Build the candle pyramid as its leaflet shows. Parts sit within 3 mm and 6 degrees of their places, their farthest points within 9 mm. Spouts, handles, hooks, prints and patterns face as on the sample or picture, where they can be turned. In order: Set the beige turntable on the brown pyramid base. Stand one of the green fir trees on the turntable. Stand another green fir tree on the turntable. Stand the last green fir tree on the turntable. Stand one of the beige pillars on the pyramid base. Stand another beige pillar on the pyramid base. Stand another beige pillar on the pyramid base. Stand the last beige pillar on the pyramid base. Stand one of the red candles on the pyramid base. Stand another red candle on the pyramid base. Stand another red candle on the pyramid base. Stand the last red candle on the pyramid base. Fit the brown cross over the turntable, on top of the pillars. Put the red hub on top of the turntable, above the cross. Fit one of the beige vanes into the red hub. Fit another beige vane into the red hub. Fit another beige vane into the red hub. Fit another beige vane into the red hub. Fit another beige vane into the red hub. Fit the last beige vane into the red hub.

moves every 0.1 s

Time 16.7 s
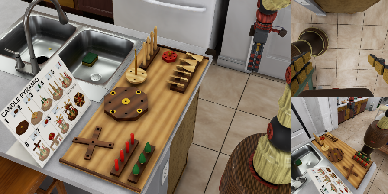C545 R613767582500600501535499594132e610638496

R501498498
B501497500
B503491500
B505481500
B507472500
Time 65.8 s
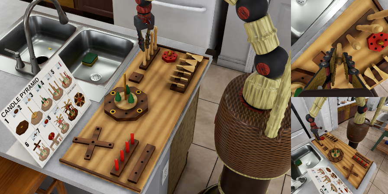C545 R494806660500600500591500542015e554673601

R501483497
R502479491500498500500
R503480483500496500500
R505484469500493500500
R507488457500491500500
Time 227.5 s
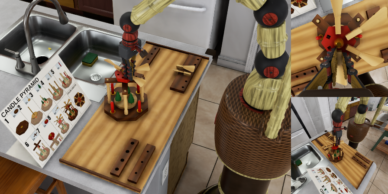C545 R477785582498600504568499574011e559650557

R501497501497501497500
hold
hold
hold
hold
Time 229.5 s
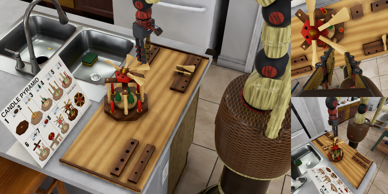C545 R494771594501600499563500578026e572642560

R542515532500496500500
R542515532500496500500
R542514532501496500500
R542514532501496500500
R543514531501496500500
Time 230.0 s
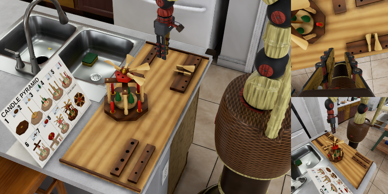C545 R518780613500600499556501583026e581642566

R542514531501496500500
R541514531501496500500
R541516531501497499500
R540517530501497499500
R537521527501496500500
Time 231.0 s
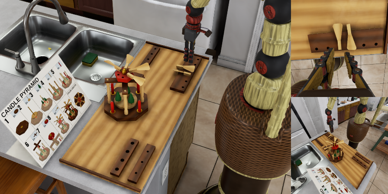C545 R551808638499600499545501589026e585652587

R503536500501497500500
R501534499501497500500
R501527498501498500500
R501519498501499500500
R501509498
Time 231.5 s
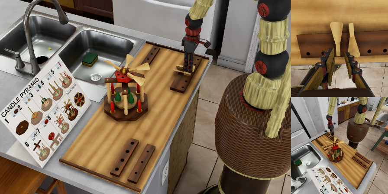C545 R551824638500600499542501591026e579662596

hold
hold
hold
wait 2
R500498498
R500498497
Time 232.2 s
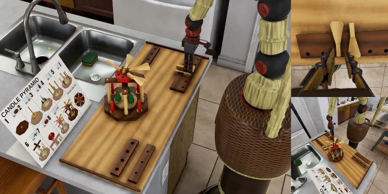C545 R551824638499600500542500591026e579662596

hold
hold
hold
R499506499
R499514499
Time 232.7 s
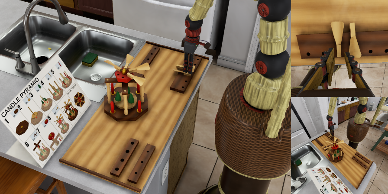C545 R551825637499600500542500591026e578663597

R499517498
R500514498
R501508498501499501500
hold
hold
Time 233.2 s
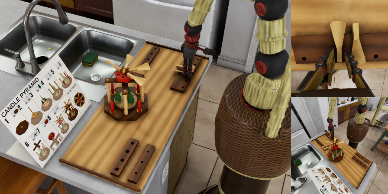C545 R551832637499600500541500591026e576668600

R501498499500500500474
hold
hold
R500498499
hold
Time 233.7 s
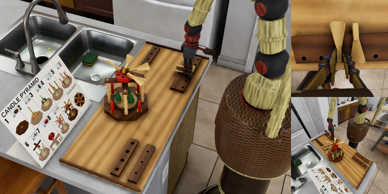C545 R551832637499600500541500591012e576668600

hold
hold
hold
R501497499
R501489499
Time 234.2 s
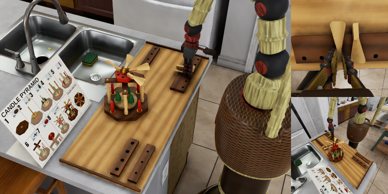C545 R551831637499600500541500591011e576668600

R500479499
R499468498500498500500
R498459497500495500500
R492452493500493500500
R485449489500492500500
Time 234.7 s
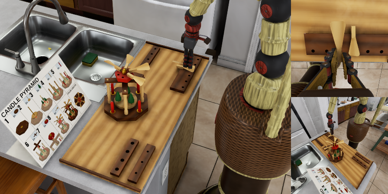C545 R549814636498600501536500593011e582656590

R476452484499491499500
R468458480499491499500
R461466476499492500500
R458472473499492500500
R457474472499492500500
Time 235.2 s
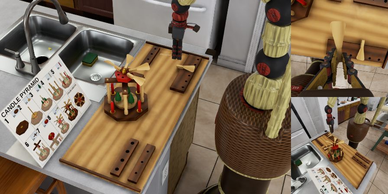C545 R531793626500600501521499598011e581646576

R457475472499491501500
R457475472499491501500
R457475472499492500500
R456474472499492500500
R456475472499491501500
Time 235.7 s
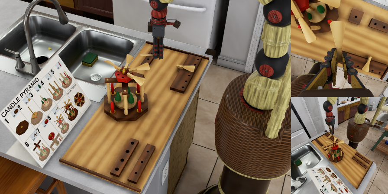C545 R510781613500600500507500600011e575644567

R457475473499491501500
R457475473499492501500
R457475473500492501500
R457475473500492500500
R457477473499492500500
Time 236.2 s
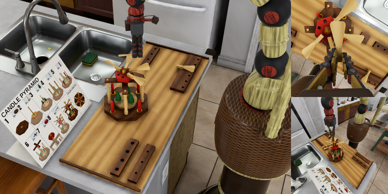C545 R485768599500600501491500600011e567645561

R458481474499492501500
R462495476499492501500
R468510479499493501500
R479525486500493501500
R489532494500494501500
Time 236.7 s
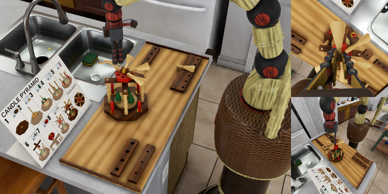C545 R463768585501600500475500597011e553651559

R498530499500495501500
R502521501500497501500
R503510501
hold
hold
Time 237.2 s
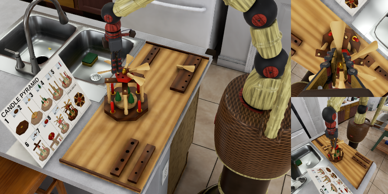C545 R462778585500600500471500596011e550655560

hold
hold
hold
R503498502
R503498503
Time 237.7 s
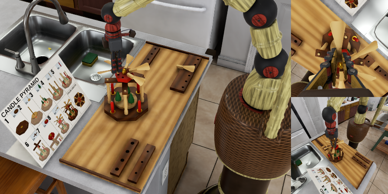C545 R462778585500600500471500596011e550655560

hold
hold
hold
R502503501499499500500
R503506502498499500500
R503507502498499500500
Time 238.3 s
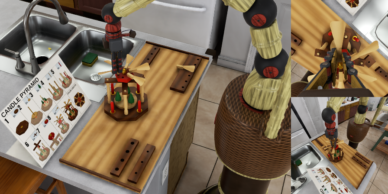C545 R462780586500600499470501595011e549656561

R502505501
R501505500502500499500
R501505499504500497500
R502507499504500496500
R502509500502500496500
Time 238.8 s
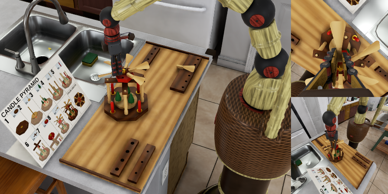C545 R462783585504600502470499595011e546658560

R503509501501500497500
R504509501500500498500
R504508501
R505507501
R504504501
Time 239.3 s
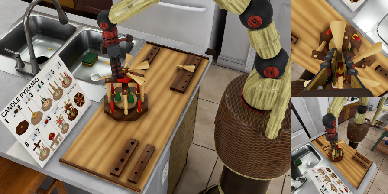C545 R462786585507600503470500595011e544660560

R504501501499500502500
R503499501499500504500
R504497501499500505500
R504497501498500505500
R503497501498500504500
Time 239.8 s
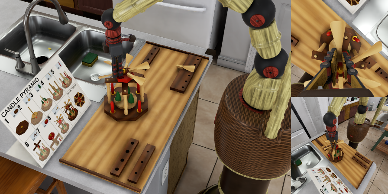C545 R462785585501600501470499595011e547658560

hold
hold
hold
hold
hold
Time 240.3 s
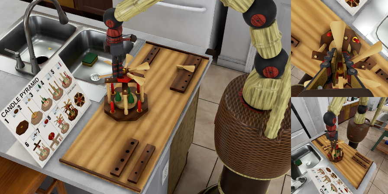C545 R462785586499600500470500595011e548657561

R503498500
hold
hold
hold
R501498501500500500510
R501498501500501500506
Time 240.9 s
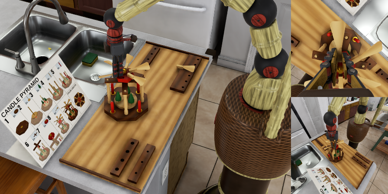C545 R463785585499600500470500595011e548657560

hold
hold
hold
hold
hold
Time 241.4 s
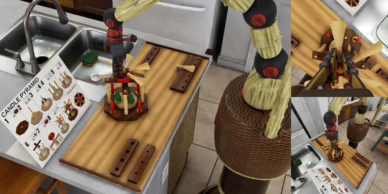C545 R463785585499600500470500596017e548657560

hold
R502497500
R502490501
R502481501500500501509
R504472503500501501500
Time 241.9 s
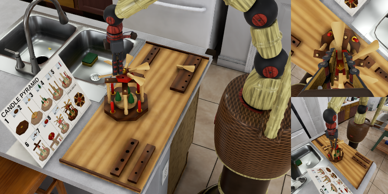C545 R463780585498600500471499596017e550655560

R507467507500503500500
R514472517500505500500
R521482528499506500500
R528498536499507499500
R531510539500507499500
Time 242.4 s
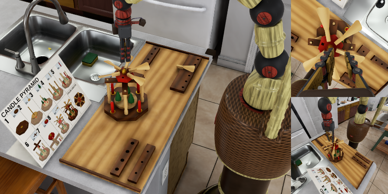C545 R471771596498600500479500598026e558650563

R532518539500507500500
R531519539500508500500
R532519538501508500500
R532519538501507499500
R533519537501507499500
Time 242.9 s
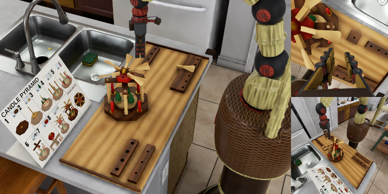C545 R490783619499600500494500600026e563651573

R533519537500507500500
R534519536501508500500
R536519534501508500500
R537519531501507500500
R538519530501507500500
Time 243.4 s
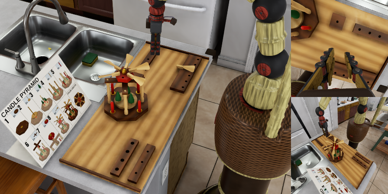C545 R509794638498600500508500600026e568654584

R540519527500507499500
R542519524500507499500
R543519521501508500500
R544519517501508500500
R541523513501507499500
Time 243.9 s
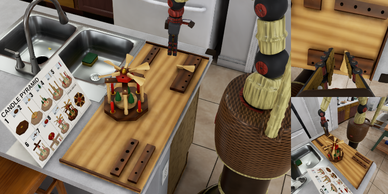C545 R532806650498600499522501597026e575658593

R535528509501506499500
R524533505501506499500
R514533503501506499500
R507527500501504500500
R503518499501503500500
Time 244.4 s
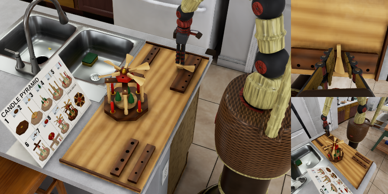C545 R542821653499600500531501595026e575666602

R502508498
R501501498500500500500
hold
hold
hold
hold
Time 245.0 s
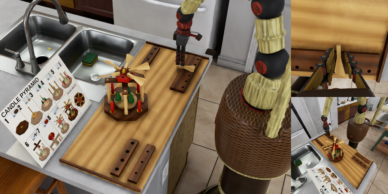C545 R542824653499600500532500595026e575668603

R500499498
R499498497
R500498497
hold
hold
hold
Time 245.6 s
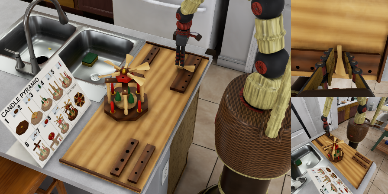C545 R541824652499600500532500595026e575668603

R501506499
R501514499500501500500
R501517498
R500514499
R500507499
